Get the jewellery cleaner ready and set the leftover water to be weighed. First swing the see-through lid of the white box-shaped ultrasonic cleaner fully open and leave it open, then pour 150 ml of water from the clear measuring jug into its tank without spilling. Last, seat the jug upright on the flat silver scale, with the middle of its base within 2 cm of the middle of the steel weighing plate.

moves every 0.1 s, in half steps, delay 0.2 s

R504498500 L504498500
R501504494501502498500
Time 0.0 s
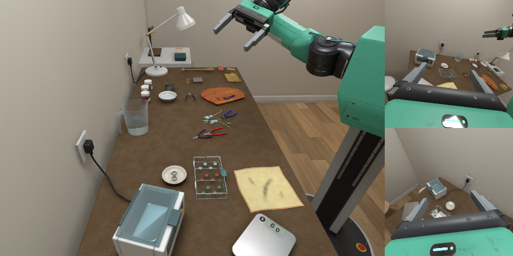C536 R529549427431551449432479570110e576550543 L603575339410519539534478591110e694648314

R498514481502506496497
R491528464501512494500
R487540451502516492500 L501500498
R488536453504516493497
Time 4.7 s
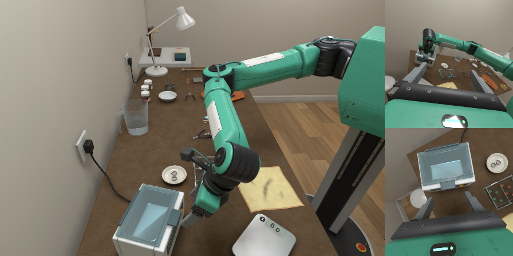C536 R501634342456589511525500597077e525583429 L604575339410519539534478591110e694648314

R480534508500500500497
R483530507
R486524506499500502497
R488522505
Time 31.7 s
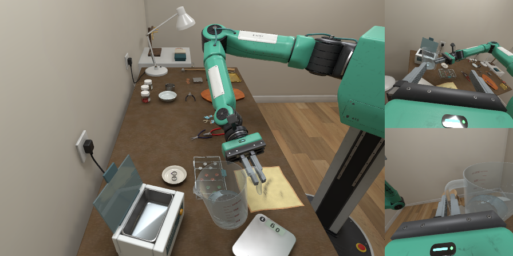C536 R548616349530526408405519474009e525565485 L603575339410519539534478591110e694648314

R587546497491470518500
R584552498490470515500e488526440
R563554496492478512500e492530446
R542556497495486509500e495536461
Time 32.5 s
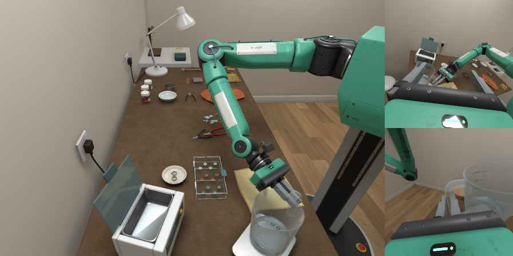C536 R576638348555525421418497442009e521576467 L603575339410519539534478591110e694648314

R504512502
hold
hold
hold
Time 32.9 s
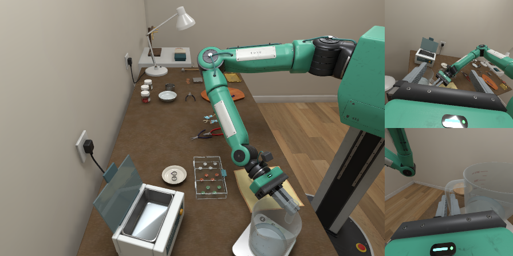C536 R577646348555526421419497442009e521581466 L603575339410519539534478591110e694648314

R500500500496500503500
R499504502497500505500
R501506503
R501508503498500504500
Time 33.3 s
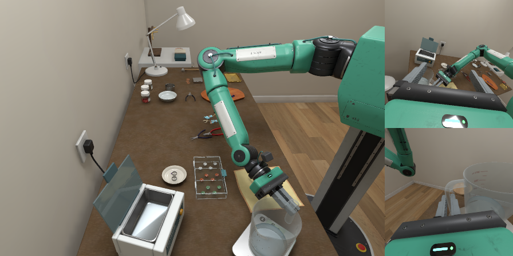C536 R576646348555526421419496442009e521581466 L603575339410519539534478591110e694648314

R501508503
R500508504
R503506504
R504506502
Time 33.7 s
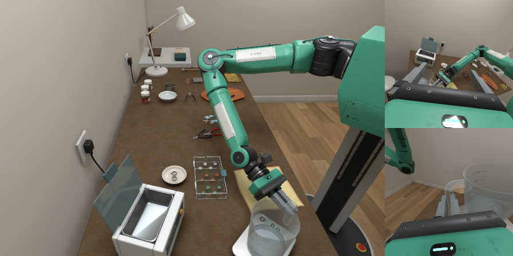C536 R576649349555526421419495442009e521582466 L603575339410519539534478591110e694648314

R502506501
R502508501e499502488
R502496501e500500496
Re501502498
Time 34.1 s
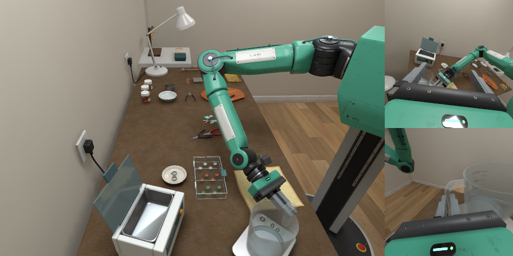C536 R576651349555526421419495442009e522584466 L603575339410519539534478591110e694648314

hold
hold
hold
hold
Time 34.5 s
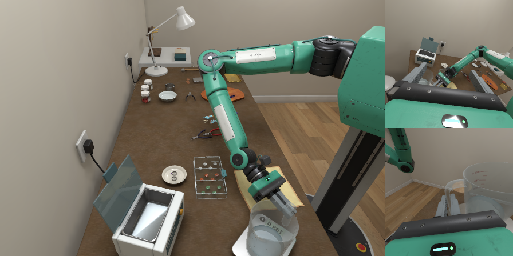C536 R576651349555527421419495442009e522583465 L603575339410519539534478591110e694648314

R502498501
R502500501
hold
hold
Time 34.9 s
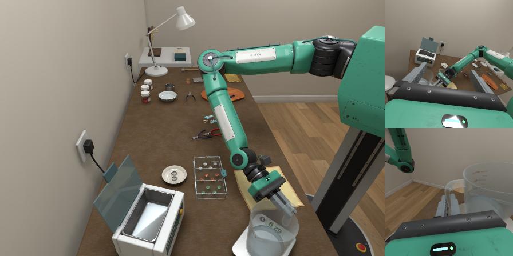C536 R576651349555526421419495442009e522583465 L603575339410519539534478591110e694648314

R502496501
hold
hold
hold
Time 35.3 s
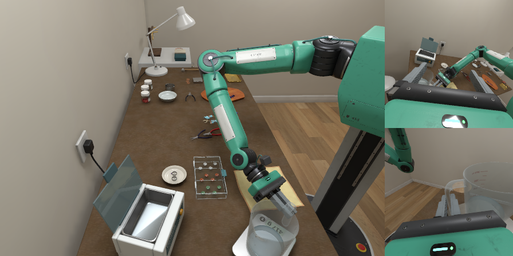C536 R576651349555526421419495442009e522583465 L603575339410519539534478591110e694648314

hold
hold
hold
hold
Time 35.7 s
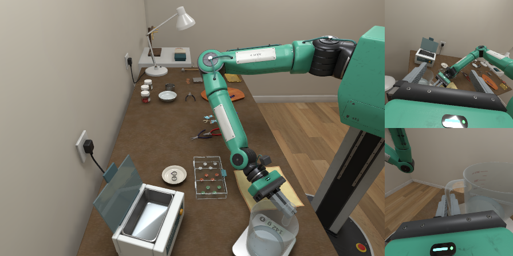C536 R576651349555526421419495442009e522583465 L603575339410519539534478591110e694648314

R502498501500500500521
hold
hold
hold
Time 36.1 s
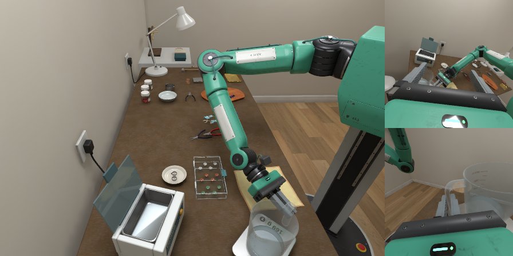C536 R576651349555526421419495442009e521583465 L603575339410519539534478591110e694648314

R501498503
R494496512
R485492524
R476486539
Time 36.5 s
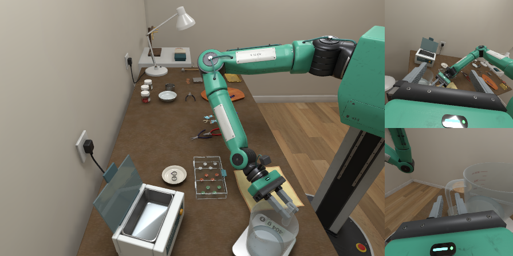C536 R576651350555526421419495442030e522583465 L603575339410519539534478591110e694648314

R467480551500500500512
R463466560
R464454558500500500530
R474446543
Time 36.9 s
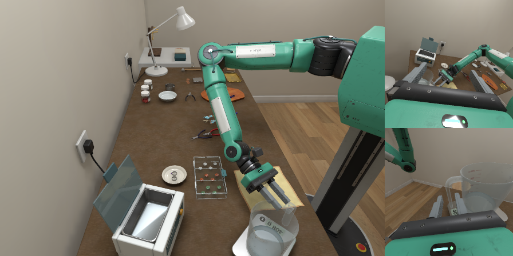C536 R570648357555526420418495442039e522578473 L603575339410519539534478591110e694648314

R485446526500500500516
R493456514
R497470510
R500484504
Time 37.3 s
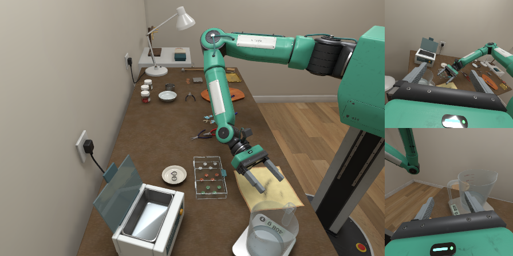C536 R564637367554526420418495443079e524568485 L603575339410519539534478591110e694648314

hold
hold
hold
hold
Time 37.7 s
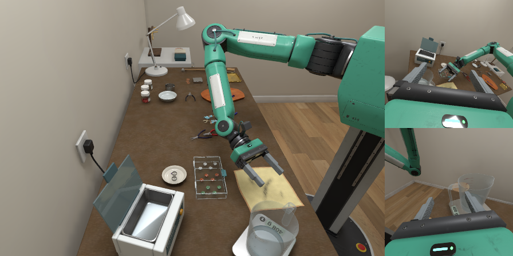C536 R563634368554526420418495443079e525565487 L603575339410519539534478591110e694648314

hold
R502500501
hold
hold
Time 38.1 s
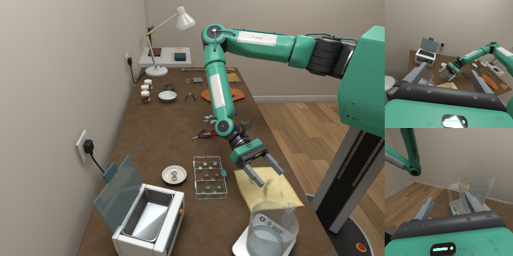C536 R563634368554526420418495443079e525565487 L603575339410519539534478591110e694648314

hold
hold
hold
hold
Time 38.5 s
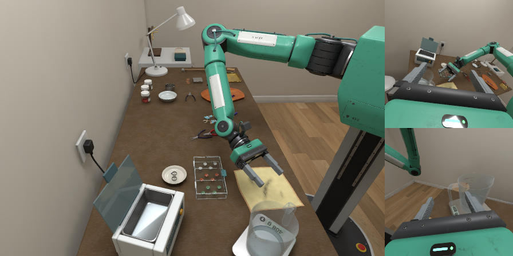C536 R563634368555526420418495442079e525565487 L603575339410519539534478591110e694648314

hold
hold
hold
hold
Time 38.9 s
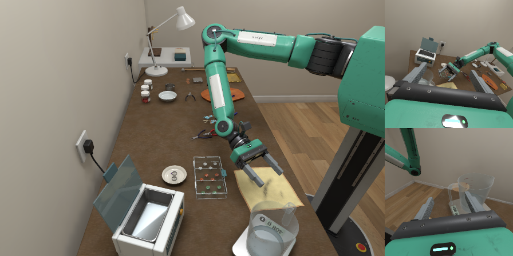C536 R563634368555526420418495442079e525565487 L603575339410519539534478591110e694648314

hold
hold
hold
hold
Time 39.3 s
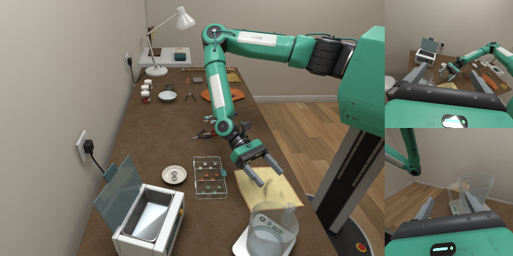C536 R563634368555526420418495442079e525565487 L603575339410519539534478591110e694648314

hold
hold
hold
hold
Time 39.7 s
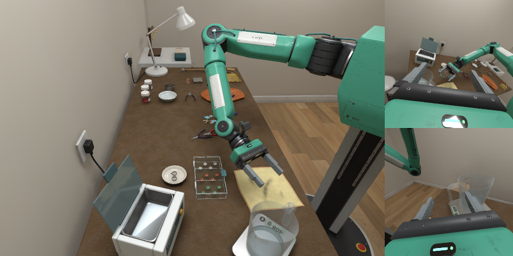C536 R563634368555526420418495442079e525565487 L603575339410519539534478591110e694648314

done
